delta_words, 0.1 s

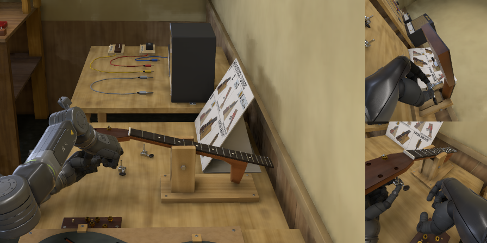R -207 702 1353, -17 92 35, 90 0 43, 15, tips 17 26 106, 17 68 108, 7 43 74, -10 40 66, -21 39 60. L -214 731 1466, 97 -24 3, 3 0 -100, 5, tips 15 -33 124, 15 -60 126, 7 -45 63, -10 -43 56, -22 -42 51. Base. Camera 865, 1 39 92, 100 -2 0

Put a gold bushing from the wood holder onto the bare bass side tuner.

R right 3 down 18 near 6 tipnear 2 ccw 18 tipright 2 open 1t499496499i500498499m500500500r500500500l500500500 L right 0 tipaway 0 close 5t503481494i503520492m500500501r500500500l500500500 B500500500
